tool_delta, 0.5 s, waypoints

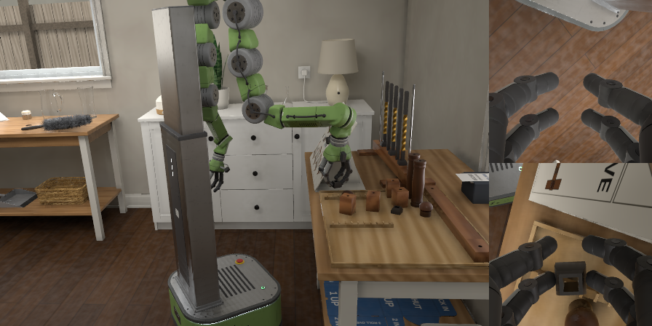R 297 574 1494, -5 98 21, 97 0 26, 21, tips 18 -19 147, 18 18 147, -18 21 148, -18 -21 148. L -214 795 2031, -32 93 -17, -66 -34 -67, 20, tips 18 18 146, 18 -18 146, -18 -18 146, -18 18 146. Base. Camera 1402, -2 31 95, 100 5 0

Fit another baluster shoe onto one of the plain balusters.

R491515477498498496501t500500500i500500500m500491497r500509497 L500500500t500500500i500500500m500500500r500500500 B500500500
